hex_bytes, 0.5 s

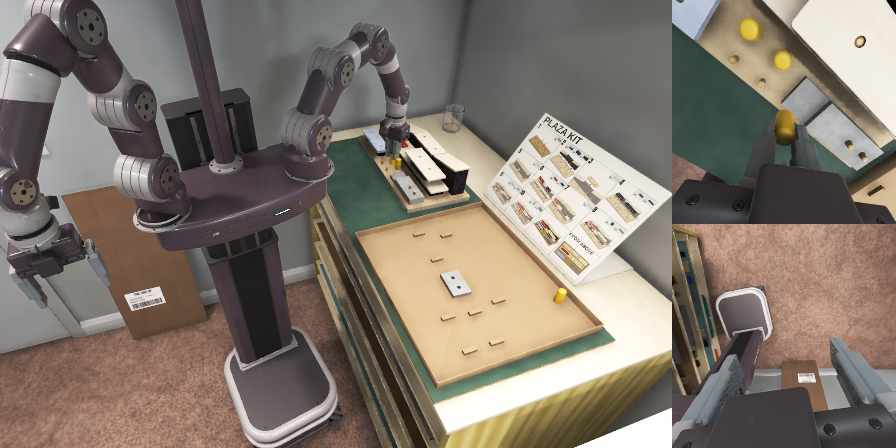R -487 567 476, 0 100 0, -88 0 -47, 94. L 185 787 1259, 0 100 0, 74 0 -67, 20. Base. Camera 919, -1 66 75, 100 2 0

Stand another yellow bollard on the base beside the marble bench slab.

7F57FE7FD8008008000009F64D697B7FE80A842FFF800800800
